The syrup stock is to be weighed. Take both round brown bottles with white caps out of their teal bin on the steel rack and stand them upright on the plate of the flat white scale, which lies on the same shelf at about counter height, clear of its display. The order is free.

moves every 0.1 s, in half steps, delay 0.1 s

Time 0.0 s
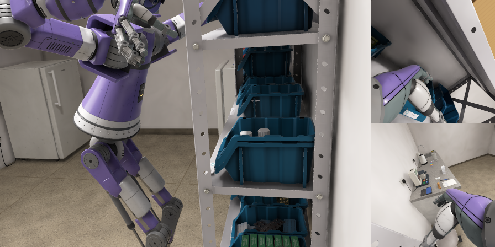C519 R483516431570566474447524419096t515488623i521606624m504606625r487607622e392500463 L526469527491513401400495508096t515512623i521394624m504394625r487393622e537497634

hold
R500502500 L500502500
Re499494498 L502504499e500498504
R500502500e498486494 Le497494508
R502502499e497478493 Le494488511
R502504499e496472491 Le491486514
Re497470488 L502504499e489486515
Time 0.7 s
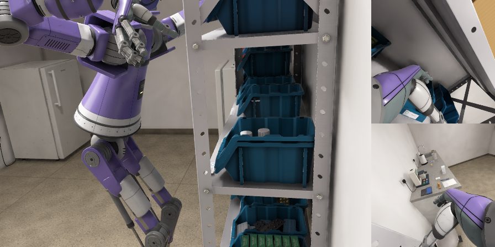C519 R484516431570566474447524419096t515488623i521606624m504606625r487607622e391497462 L526469527491513401400495508096t515512623i521394624m504394625r487393622e536496635

Re497468486 Le485484517
Re498468484 Le481484518
Re499472481 Le479484517
Re502478482 L500502500e478484515
R500500500e502482484 Le480486514
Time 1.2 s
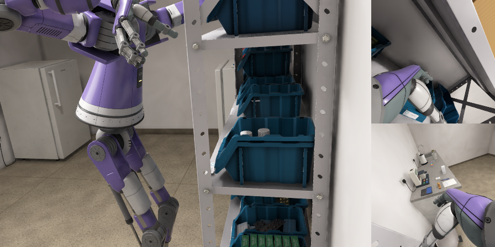C519 R484516431570566474447524419096t515488623i521606624m504606625r487607622e390489458 L526469527491513401400495508096t515512623i521394624m504394625r487393622e532491639

R498498501e502488488 L500498500e483490511
Re499494492 L498496501e488492507
hold
hold
L500498500
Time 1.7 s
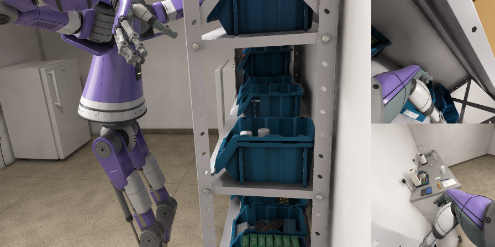C519 R483516431570566474447524419096t515488623i521606624m504606625r487607622e390486455 L526469527491513401400495508096t515512623i521394624m504394625r487393622e528489642

hold
hold
hold
Rr500499500
Ri501500500m501500500r500482501
Ri502500500r501452490
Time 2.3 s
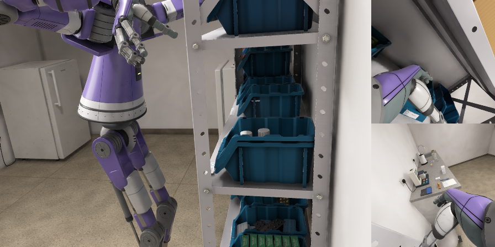C519 R484516431570566474447524419096t515488623i521606624m504606625r487606622e390486455 L526469527491513401400495508096t515512623i521394624m504394625r487393622e528489642

Ri502500500m502500500r502438461
Rr502456449
hold
Rr501498480
hold
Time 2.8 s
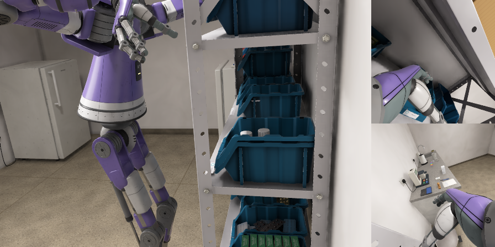C519 R483516431570566474447524419096t515488623i523606624m506606625r490540572e390486455 L526469527491513401400495508096t515512623i521394624m504394625r487393622e528489642

R501500502t500502501i501495501m500498500r500500496
R505512507507496502500t500507501i501489501m500492500r500500498
R507526512513490501500t500511501i500486501m500488500
R510540520518486502500t500513501i500488500m500488500
R510550531523484504500t500512500i500489500m500488500
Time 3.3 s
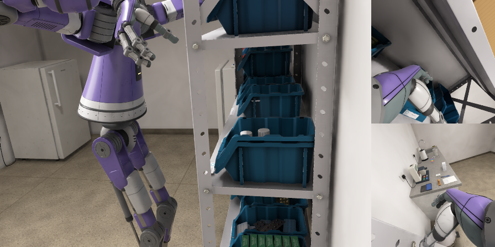C519 R485520433571568481450529418083t515497624i524593626m506597625r490540566e390487455 L526469527491513401400495508096t515512623i521394624m504394625r487393622e528489642

R514558540526480505500t500512500i500489500m500488500
R516562547527478504500t500512500i500488500m500488500
R521564552529474502500t500512500i500496500m500488500
R524566555527472502500t500504500i500496500m500495500
R531566557524472501500t500503500i500498500m500496500
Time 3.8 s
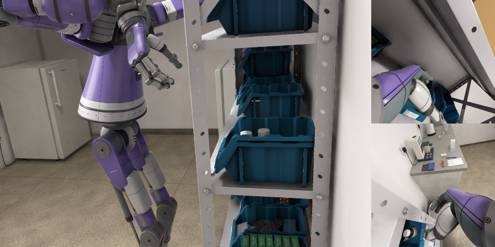C519 R489536446569571512466548419048t515515625i524578626m506578625r490540566e390488455 L526469527491513401400495508096t515512623i521394624m504394625r487393622e528489642

R538568558519472499500t500500499i500498500
R542560552511474496500t500511499i499494499m500494499r500500498
R546554546504476494500t500502500i500499500m500499500r500500501
R549552537495478493500r500500501
R552550529486480491500r500500501
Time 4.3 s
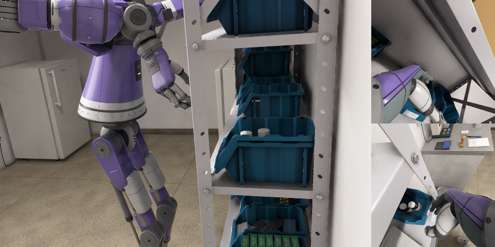C519 R500553460565567536486557419039t515520624i523574625m506574625r490540566e399493449 L526469527491513401400495508096t515512623i521394624m504394625r487393622e528489642

R550546523479484489500
R543538515475488491500
R536530509472490489500
R532524505470494490500
R527518502468496491500
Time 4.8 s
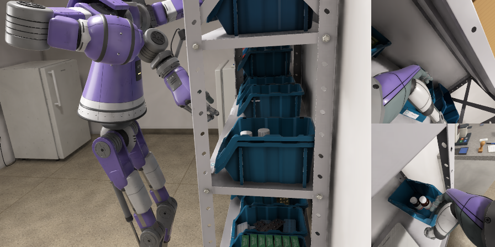C519 R512563464566569530502539408043t515518624i524575626m506575625r490540566e413502443 L526469527491513401400495508096t515512623i521394624m504394625r487393622e528489642

R522514500469498493500
R516510498469502493500
R514508497467504492500
R510504494465504492500
R508502493464508495500
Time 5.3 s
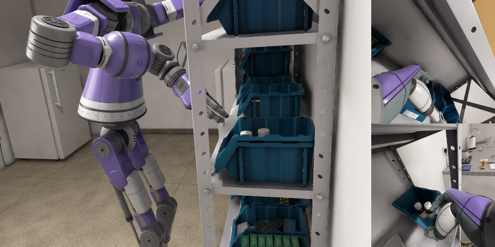C519 R517566463571570510504510401043t515518624i524575626m506575625r490540566e424511441 L526469527491513401400495508096t515512623i521394624m504394625r487393622e528489642

R506504489464512497500
R507504486468516500500
R512504480473518502500e548532507
R515506477477518502500
R516508476484516502500
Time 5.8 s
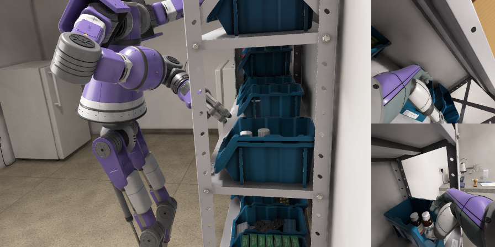C519 R520567458570568480491481402043t515518624i524575626m506575625r490540566e436522442 L526469527491513401400495508096t515512623i521394624m504394625r487393622e528489642

R513510480491514504500
R507504486494510502500
hold
R500500500500500500500
hold
R502500499
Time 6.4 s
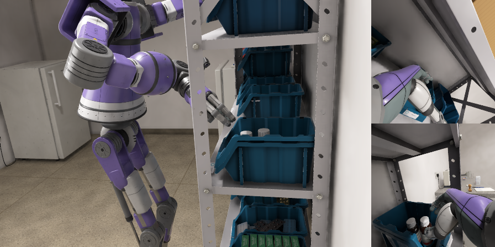C519 R522569454567568470484474405043t515518624i524575626m506575625r490540566e442525443 L526469527491513401400495508096t515512623i521394624m504394625r487393622e528489642

R507508491
R516518481
R521524477
R524526478
R522524480
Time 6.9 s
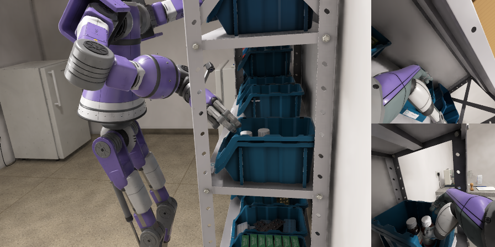C519 R525572450567568470484474405043t515518624i524575626m506575625r490540566e442526444 L526469527491513401400495508096t515512623i521394624m504394625r487393622e528489642

R521522481
R518518484
R513514489
hold
R502502499
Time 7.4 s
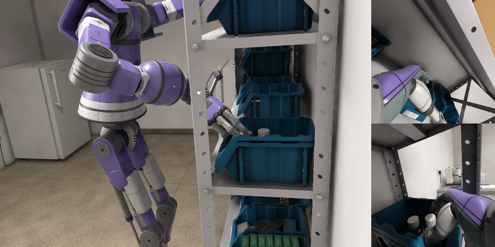C519 R530577446567568470484474405043t515518624i524575626m506575625r490540566e444528445 L526469527491513401400495508096t515512623i521394624m504394625r487393622e528489642

hold
R500500500
Rt500503500i500497500m500498500
Rt500506500i500494500m500495500
hold
Rt500505500i500494500m500495500
Rt500504500i500494500m500495500
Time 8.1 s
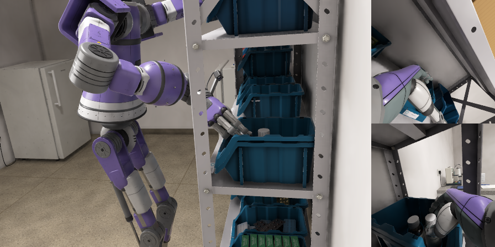C519 R530577446567568470484474405033t515523624i524570626m506571625r490540566e444528445 L526469527491513401400495508096t515512623i521394624m504394625r487393622e528489642

Rt500504500i500494500m500495500
Rt500499500i500499500m500495500
Rm500495500
Rm500495500
Rm500495500
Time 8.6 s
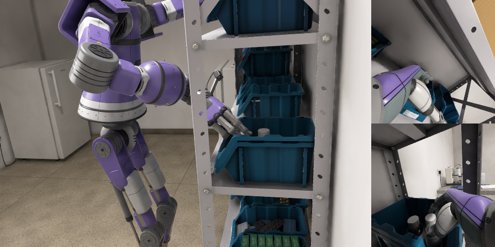C519 R530577446567568470484474405027t515523625i524567626m506563625r490540566e444528445 L526469527491513401400495508096t515512623i521394624m504394625r487393622e528489642

Rt500503499i500497499m500499499
Rt500509498i499495498m500498498r500500498
R500498500t500513498i499494499m500497498r500500497
R499488503497500503500i499495499m500496498r500500497
R498474505493498505500t501510498r500500497
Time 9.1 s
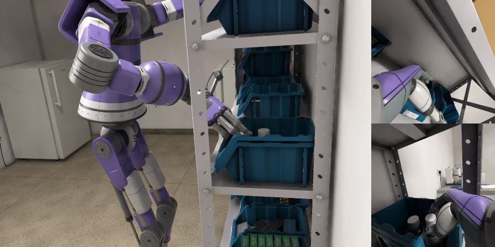C519 R530577446567568470484474405024t515525624i524565625m506562625r490540564e444528445 L526469527491513401400495508096t515512623i521394624m504394625r487393622e528489642

R495460510491496504500t502511497i499494498m500495498r500500497
R490452517490494502500t502510498i500495499m500496499r500500497
R484448524489490500500t501511498i500494499m500495499r500500497e491478493
R481444527490486495500t501512497i499494498m500495498r500501497
R480438525492482490500t501513497m500493497r500501497
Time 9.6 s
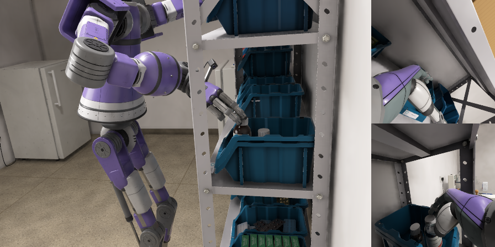C519 R527566450567567468490466407021t515527624i524562625m506562626r490540559e443525443 L526469527491513401400495508096t515512623i521394624m504394625r487393622e528489642

R482436520493478488500i499498499m500492496
R490438513495476487500t501513497i500496500m500491497r500501498
R502442510497478488500
R511452511501482491500
R515466511503486492500t500513497i500497499m499488495r500501500
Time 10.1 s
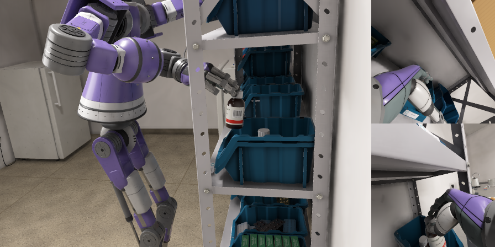C519 R525549455579558480504462408016t516529624i523559625m507562626r490542556e432516441 L526469527491513401400495508096t515512623i521394624m504394625r487393622e528489642

R509484507502492495500
R503494503
R501498502t500512497i499497499
hold
hold
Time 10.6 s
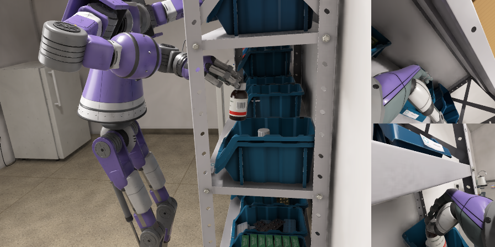C519 R527546457581556484508463408015t516529624i523556624m506562626r490543556e430514441 L526469527491513401400495508096t515512623i521394624m504394625r487393622e528489642

hold
R505496507502498493500
R510492515504496488500
R517490526505494485500
R521490537504492483500
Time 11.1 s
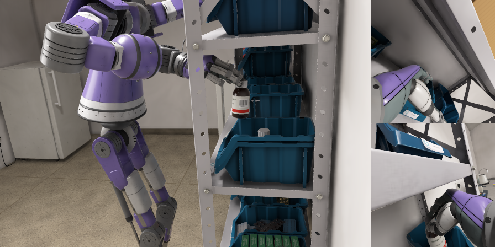C519 R529545459584552487508464407015t516529624i523556624m506562626r490543556e431515441 L526469527491513401400495508096t515512623i521394624m504394625r487393622e528489642

R530498555506490487500
R535506568505490491500e560532511
R538518575504488499500
R536530574501488502500t499513496m500488495
R536544576500488504500
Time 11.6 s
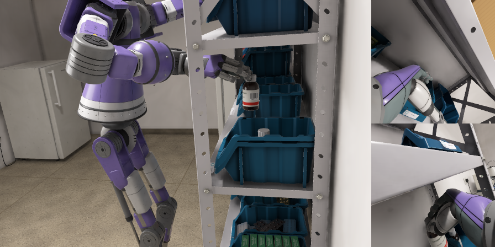C519 R538546475589546497514467407015t516529624i523555623m506562626r490543556e443522443 L526469527491513401400495508096t515512623i521394624m504394625r487393622e528488642

R537546571500490504500
R539548571500492504500e566544536
R535550568499494503500e563542540
R534552564500496500500
R533554562e538560552
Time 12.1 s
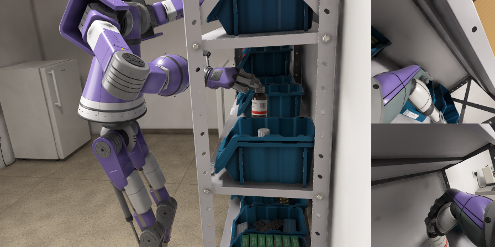C519 R548560494587548503522466408014t514529624i523555623m506562626r490543556e461535452 L526469527491513401400495508096t515512623i521394624m504394625r487393622e528489642

R528552554e524564555
R522548545500502500500e512564553
R515544533500506500500t501512497m499487494e505560552
R510538524500508500500e499550548
R503530514499510498500e498538537
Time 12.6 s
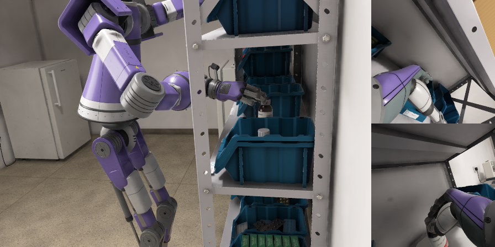C519 R554573506588548501519467408014t514529624i523555623m506562626r490543556e467552466 L526469527491513401400495508096t515512623i521394624m504394625r487393622e528489642

R501522508499508498500e496526527
R499512503e497516514
hold
hold
hold
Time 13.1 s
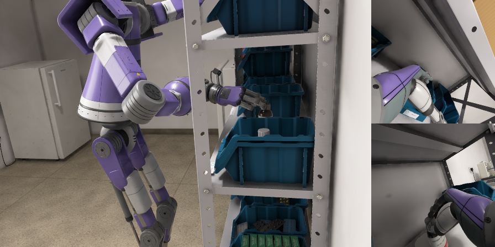C519 R554576508588547497515466407014t515530624i523555623m505562626r490543556e466558472 L526469527491513401400495508096t515512623i521394624m504394625r487393622e528489642

R502500499501500502500t500509498m500490496
R502498499t500503499m500497499
R502498499t500499500i500501500m500501500
Rt500499500i500502500
R500498500t500498500i500503500m500502500
